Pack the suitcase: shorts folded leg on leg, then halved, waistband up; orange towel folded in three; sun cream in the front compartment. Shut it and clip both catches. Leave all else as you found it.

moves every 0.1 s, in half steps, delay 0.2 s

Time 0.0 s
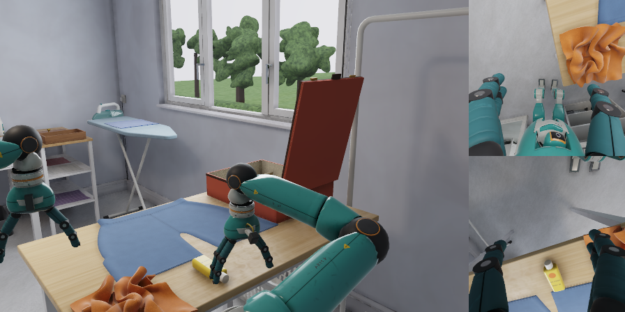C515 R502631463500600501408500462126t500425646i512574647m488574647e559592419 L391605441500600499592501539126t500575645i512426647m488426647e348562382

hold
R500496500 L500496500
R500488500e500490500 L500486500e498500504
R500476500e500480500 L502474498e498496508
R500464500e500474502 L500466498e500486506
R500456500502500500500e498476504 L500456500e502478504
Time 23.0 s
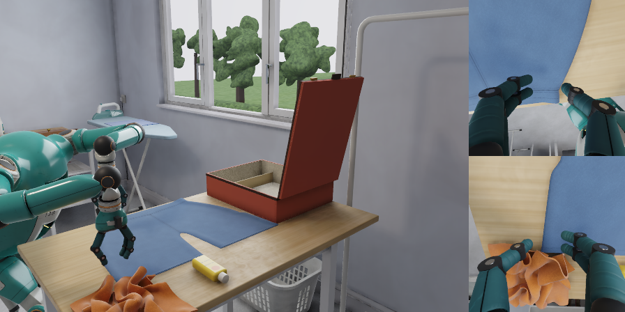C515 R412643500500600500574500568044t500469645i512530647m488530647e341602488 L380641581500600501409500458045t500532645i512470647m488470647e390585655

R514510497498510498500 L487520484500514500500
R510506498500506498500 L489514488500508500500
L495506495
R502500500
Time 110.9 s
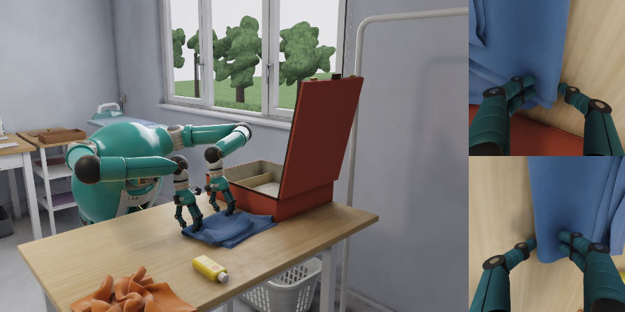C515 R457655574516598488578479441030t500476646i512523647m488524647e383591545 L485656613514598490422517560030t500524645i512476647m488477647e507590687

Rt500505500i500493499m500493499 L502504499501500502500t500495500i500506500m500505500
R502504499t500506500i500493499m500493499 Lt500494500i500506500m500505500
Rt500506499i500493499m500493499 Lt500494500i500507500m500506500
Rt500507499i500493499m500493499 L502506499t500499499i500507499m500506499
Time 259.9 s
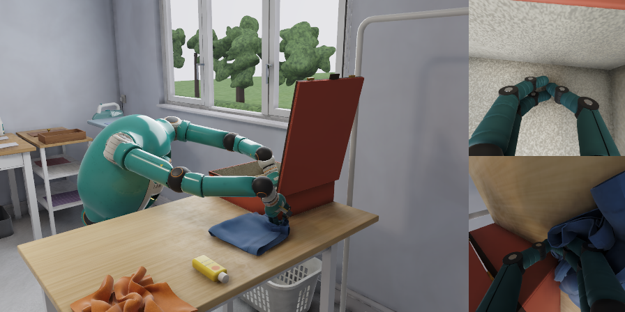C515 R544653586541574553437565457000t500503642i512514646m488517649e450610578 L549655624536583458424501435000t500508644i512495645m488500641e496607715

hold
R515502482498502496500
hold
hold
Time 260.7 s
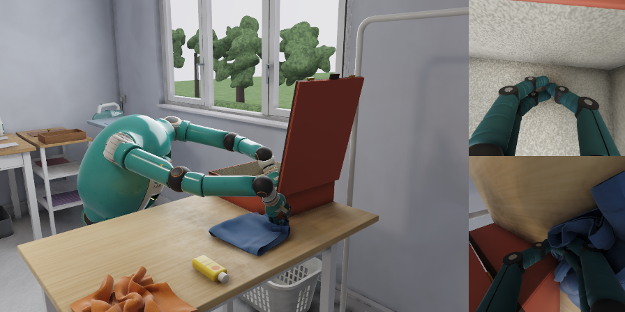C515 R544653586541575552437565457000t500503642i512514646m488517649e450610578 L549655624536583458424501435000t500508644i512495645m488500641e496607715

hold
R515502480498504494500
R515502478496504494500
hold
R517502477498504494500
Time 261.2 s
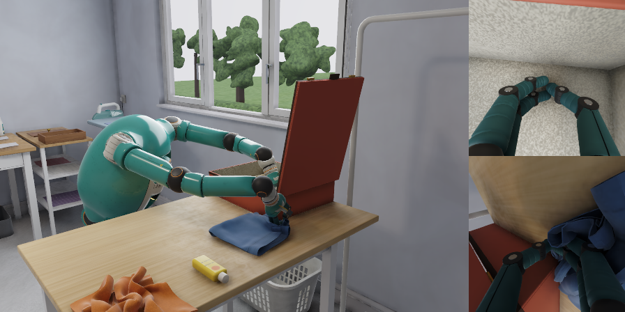C515 R544653586542575551438565456000t500502642i512514646m488517649e450611577 L549655624536583458424501435000t500508644i512495645m488500641e496607715

hold
R515502478498504494500
hold
hold
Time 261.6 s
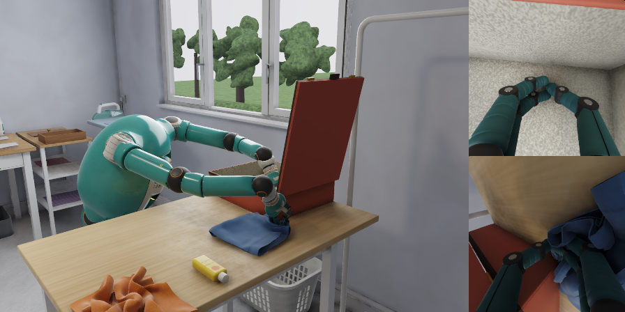C515 R545653585542575551438565456000t500502642i512514646m488517649e449611577 L549655624536583458424501435000t500508644i512495645m488500641e496607715

R515502478498504494500
R517502477
R517502475496504492500
Lm500494505
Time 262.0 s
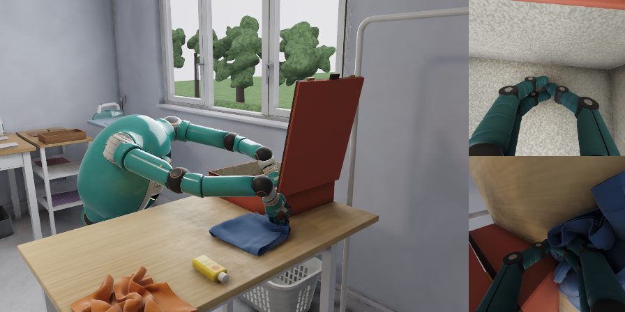C515 R545653585542575551438565456000t500502642i512514646m488516649e449611577 L549655624536583458424501435000t500508644i512495645m488500641e496607715

R517502475
R517502475496504494500i500482491
hold
hold
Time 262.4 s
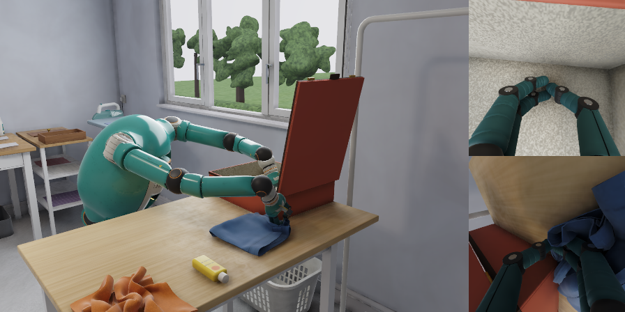C515 R545653585543575550439565455000t500502642i512514646m488516649e449611576 L549655624536583458424501435000t500508644i512495645m488500641e496607715

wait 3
L496544504
L496548504
L496552504
hold
L494554502
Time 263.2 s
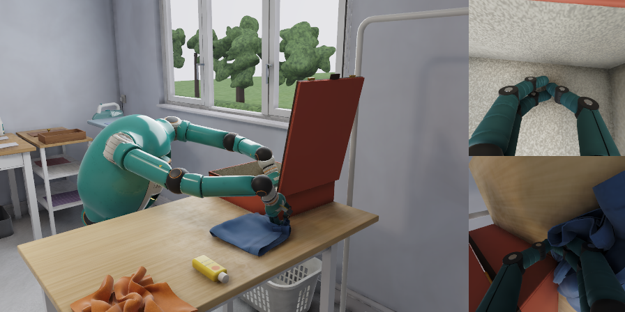C515 R545653585543575549439565454000t500502642i512514646m488516649e449611576 L549656624537583458424501435000t500508644i512495645m488501640e496607715

hold
L494556504
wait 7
R517502475498504494500
Lm500492506
R519502473496504492500
hold
L494556504
R519502473496506494500
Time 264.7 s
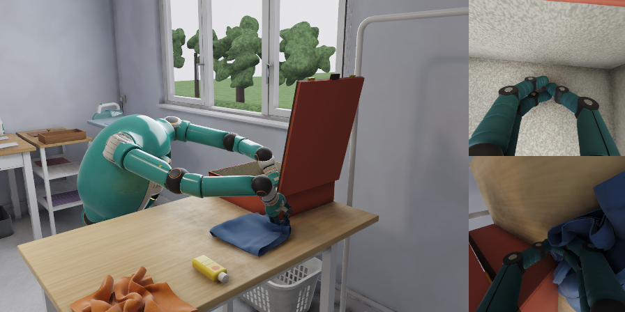C515 R545653585544575549440565453000t500502642i512514646m488516649e449612576 L549656624537583458424501435000t500508644i512495645m488501640e496607715

hold
hold
hold
Lm500493507
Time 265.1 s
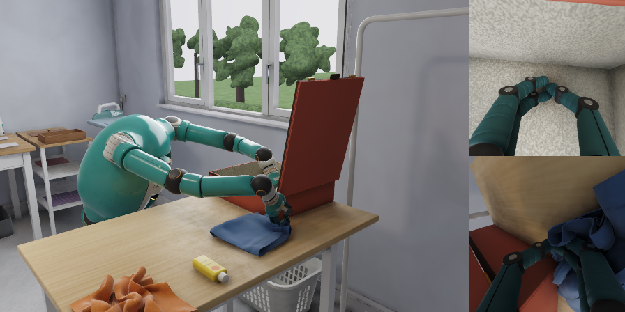C515 R545653585544576548440565453000t500502642i512514646m488516649e448612576 L549656624537583458424501435000t500508644i512495645m488501640e496607715

hold
R519502471498504492500
R519502471496504492500
hold
R521502471496504492500
R521502469
R521502469496506492500
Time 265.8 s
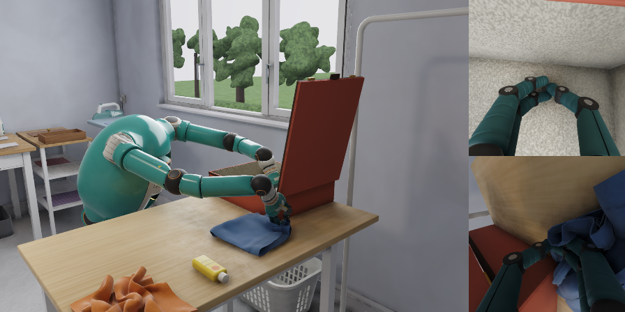C515 R545653585545576548441565452000t500502642i512514646m488516649e448612575 L549656624537583458424501435000t500508644i512495645m488501640e496607715

hold
L494556504
hold
hold
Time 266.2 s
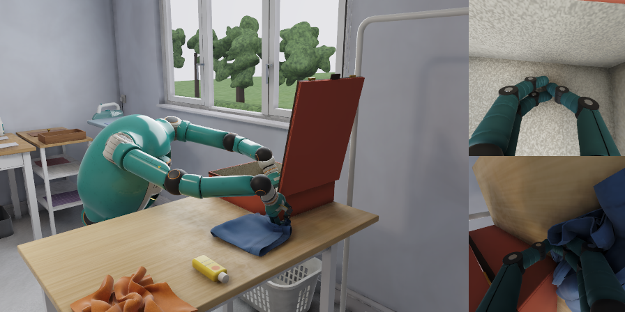C515 R546653585546576547441565452000t500502642i512514646m488516649e448612575 L549656624537583458424501435000t500508644i512495645m488502640e496607715

R519502471496504492500
R519502469
R521502469496504492500
hold
R521500469494506492500
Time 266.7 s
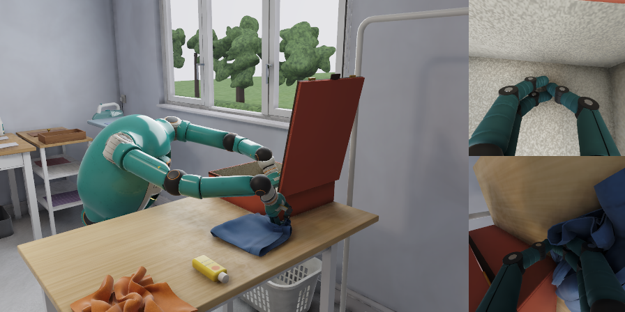C515 R546653584546576547442565452000t500502642i512514646m488516649e447613575 L549656624537583458424501435000t500508644i512495645m488502640e496607715

R521500467
hold
hold
hold
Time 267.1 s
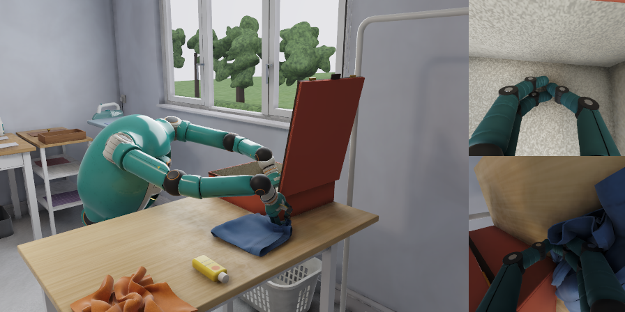C515 R546653584547576546442565451000t500502642i512514646m488516649e447613575 L549656624537583458424500435000t500508644i512495645m488502640e496607715

R519502471
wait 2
R517502469496508494500
R515502470496512494500
R515502468498516494500 Lm500491507
R513502468498516494500
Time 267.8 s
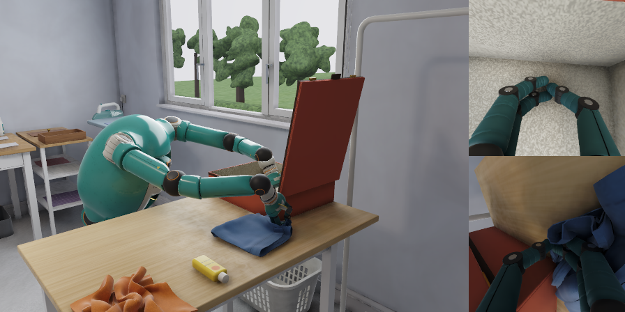C515 R546653584548576544441565452000t500502642i512514646m488515649e446614573 L549656624537583458424500435000t500508644i512495645m488502640e496607715

R513502468498516494500
R511502468498516494500
R511502468498516494500
R511502468498516496500
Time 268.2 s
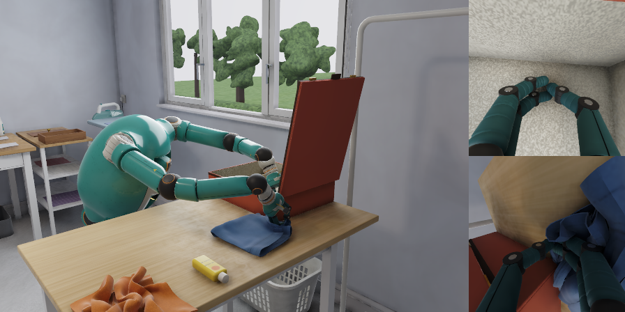C515 R545653583552575540438566458000t500502642i512514646m488515649e442616570 L549656624537583458424500435000t500508644i512495645m488502640e496607715

R511502468498516496500
R509502468498516494500
R509502468498516496500
R509502468498516496500
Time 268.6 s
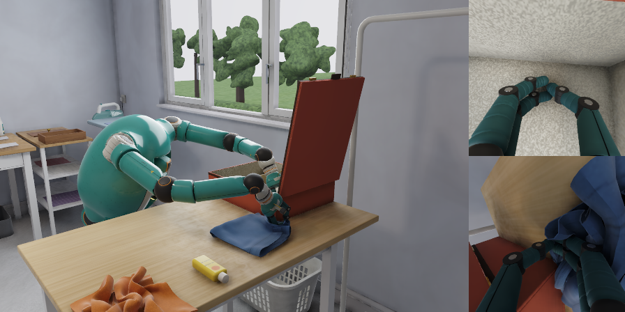C515 R544653583556575536435566463000t500502642i512513646m488515649e439617567 L549656624537583458424500435000t500508644i512495645m488502640e496607715

R509502468496516496500 Lt500499500
R507502468496516496500
R507504466498516496500
R507502466498516496500 Lt500494498i500503499m500495506
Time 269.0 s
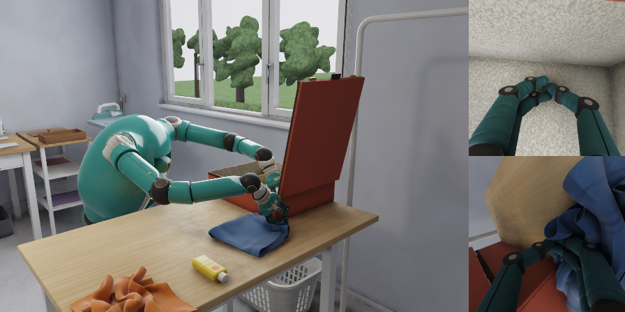C515 R544653582558575531432566468000t500502642i512513646m488515649e436618565 L549656624536583458424500435000t500509644i512495645m488502639e496607715

R507502468498516496500 Lt500483492i500511495m500503502
R507504468498516498500 Lt500474485i500518491m500510498
R507504468496516498500 Lt500475485i500516491m500511497
R507502468496514496500 Li500514492
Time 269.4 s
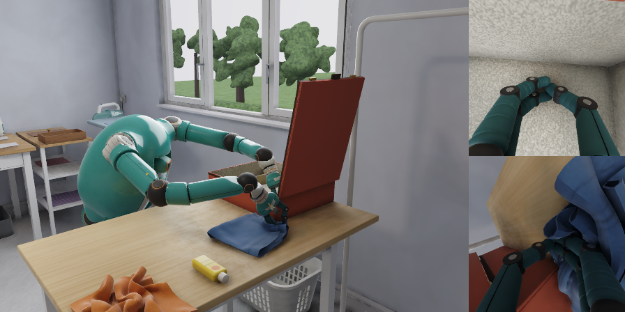C515 R543653582561575527430566474000t500502642i512513646m488515649e434618563 L549656624537583458424500435000t500503643i512499644m488503639e496607715

R507502468 Lm500511498
R509504468498508498500 Lt500478486
Lt500478486
Lt500480488i500511493m500509499
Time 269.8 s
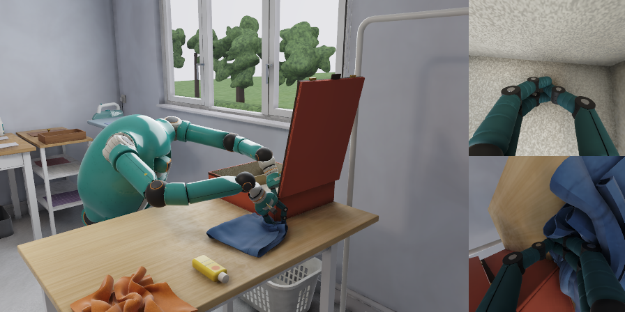C515 R543653582562575525429567476000t500502642i512513646m488515649e433618563 L549656624536583458424500435000t500503643i512499644m488504638e496607715

Lt500486492i500507496m500504502
Lt500492496i500502499m500499504
Lt500498499i500498501m500495506
Lt500502501i500495502m500492507
R511504466 Lt500496499i500499500m500496506
Lt500486493i500508496m500503502
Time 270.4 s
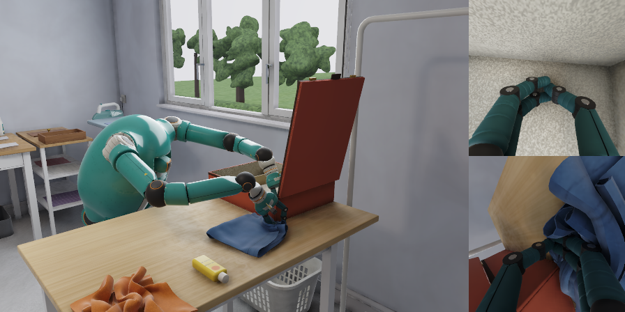C515 R542653582562575525429567476000t500502642i512513646m488515649e433618563 L549656624536583458424500435000t500505643i512496645m488503639e496607715

Lt500477486i500517491m500510498
R511502464 Lt500477485m500511498
Lt500478486m500511498
hold
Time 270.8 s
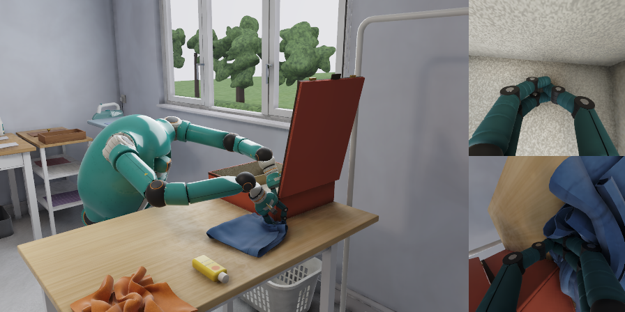C515 R543653582561575526429566476000t500502642i512513646m488516649e433618563 L549656624536583458424500435000t500502642i512498644m488504638e496607715

Lt500478486
Li500514492m500511498
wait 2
R511504462 Lt500484491i500510495m500507501
Lt500490495i500505498m500502503
R511502462 Lt500496498i500500499m500497505
R513502460 Lt500502501i500496502m500492507
Lt500502501i500496502m500492507
hold
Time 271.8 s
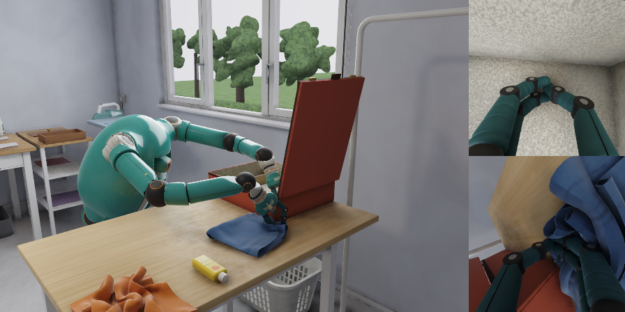C515 R543653582561575526429566476000t500502642i512513646m488516649e433618563 L549656624536583458424500435000t500503644i512496645m488504639e496607715

R513502458 Lt500496498i500501499m500495505
Lt500486492i500510494m500502501
Lt500477485i500518490m500509497
Lm500510498
L492554502
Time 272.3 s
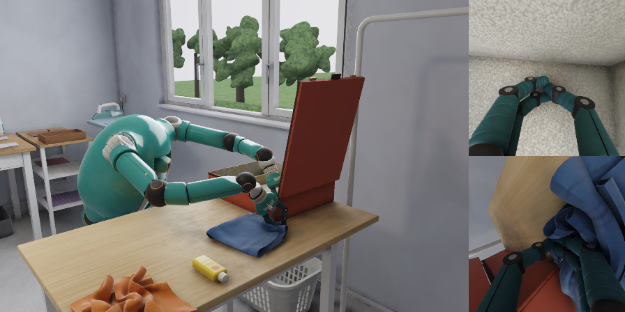C515 R543653581561575526429566476000t500502642i512513646m488516649e434618563 L549656624536583458424500435000t500501642i512497644m488504638e496607715

hold
Lt500479487m500510499
Li500515492
hold
R513502458
Lt500482488i500513493m500508499
R513502456 Lt500488493i500508496m500504502
L492556502t500494497i500503499m500499505
Lt500499500i500498501m500494507
Lt500503502i500496502m500491508
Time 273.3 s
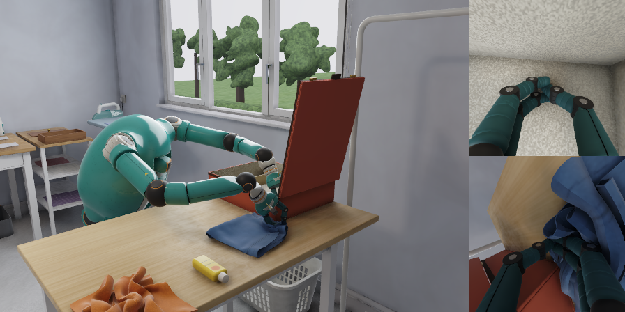C515 R543653581561575526429566476000t500502642i512513646m488516649e434618563 L549656624536583458424500435000t500501643i512496645m488505638e496607715

Lt500493496i500504498m500498504
Lt500483489i500513493m500505500
Lt500478485i500518490m500510498
Lt500479486i500516491
Lt500480487
R513502456
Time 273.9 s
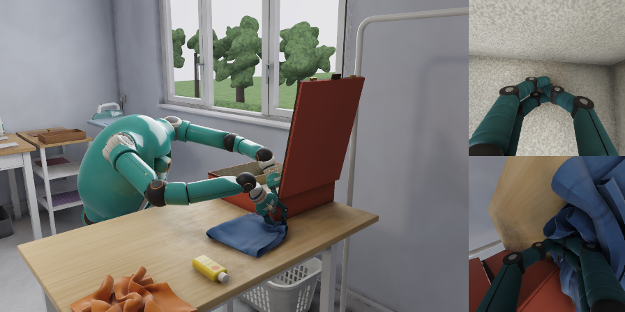C515 R543653581561575526429566476000t500502642i512513646m488516649e434618563 L549656624536583458424500435000t500500642i512498644m488505638e496607715

Lt500481488i500515492m500509499
R515502454
Lm500508500
R513502456
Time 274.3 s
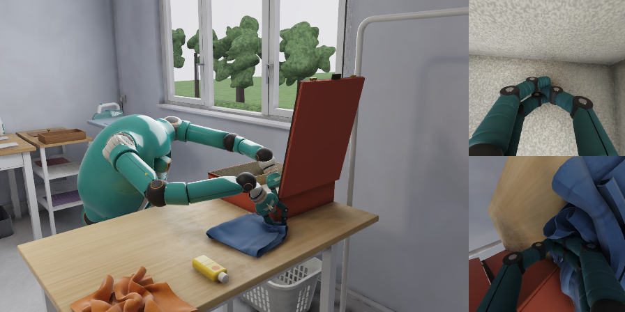C515 R543653581561575526429566476000t500502642i512513646m488516649e434618563 L549656624536583458424500435000t500498641i512498644m488508637e496608715

R511502458494506496500
L492554502
L492556502
hold
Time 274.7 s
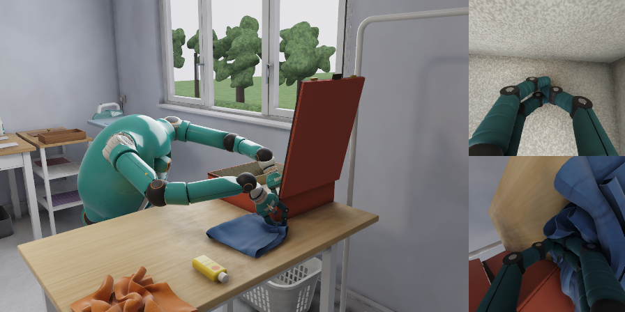C515 R543653580561575526429566476000t500502642i512513646m488516649e434618563 L549656624536583458424500435000t500498641i512497644m488509637e496608715

hold
R513502458
hold
R513502456
hold
R513502454
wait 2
R513502456
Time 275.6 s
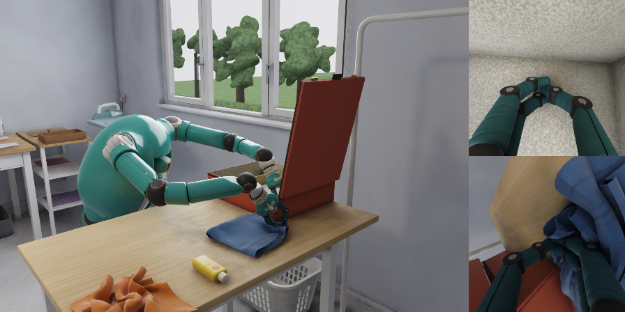C515 R543653580561575526429566476000t500502642i512513646m488516649e434618563 L549656624536583457424500435000t500498641i512497644m488509637e496608715

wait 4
R513502454
hold
R512502452
hold
R512502452
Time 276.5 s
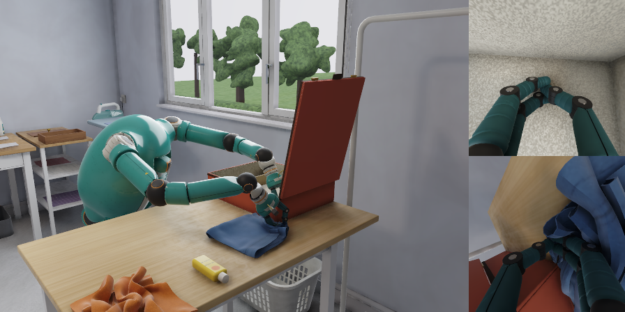C515 R543653579561575526429566476000t500502642i512513646m488516649e434618563 L549656624536583457424500435000t500498641i512497644m488509637e496608715

hold
hold
hold
hold
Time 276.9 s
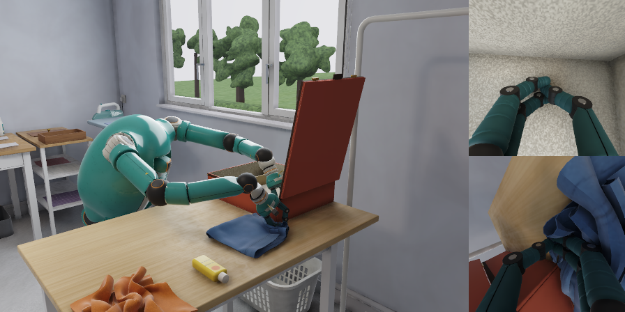C515 R543653579561575526429566476000t500502642i512513646m488516649e434618563 L549656624536583457424500435000t500498641i512497644m488510636e496608715

R509502456494512496500
R507502456494516498500
R505502454494518498500
R503502454494518498500
R503502456494518500500
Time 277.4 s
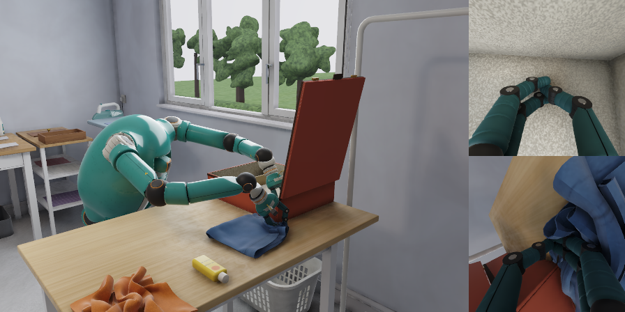C515 R543653579562575523428566479000t500502642i512513646m488516649e433618562 L549656624536583457424500435000t500498641i512497644m488510636e496608715

R503502456494520500500
R501502456496520500500
R501502456496518500500
R501502456494518500500
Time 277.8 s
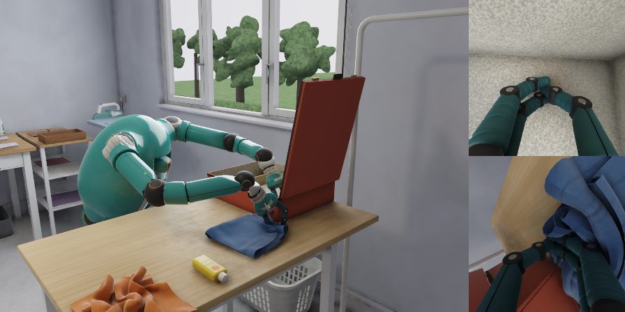C515 R542653578563576516425565486000t500502642i512513646m488516649e432618561 L549656624536583457424499435000t500498641i512497644m488510636e496608715

R499502456494520500500
R499502456494520500500
R499502458494518502500
R499502458494518502500
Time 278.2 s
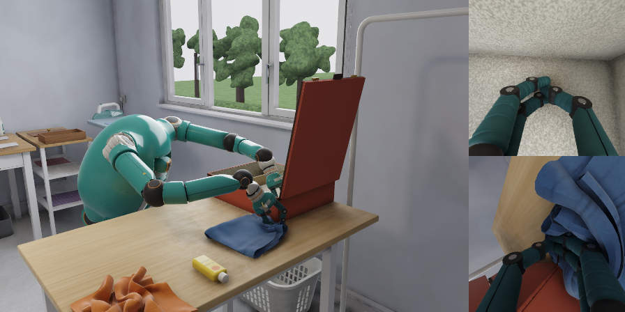C515 R541653578563577511424564493000t500502642i512513646m488516649e431618561 L549656624536583457424499435000t500498641i512497644m488510636e496608715

R499502458494520500500
R497502458494520500500
R497502458496518502500
R497502458496518502500
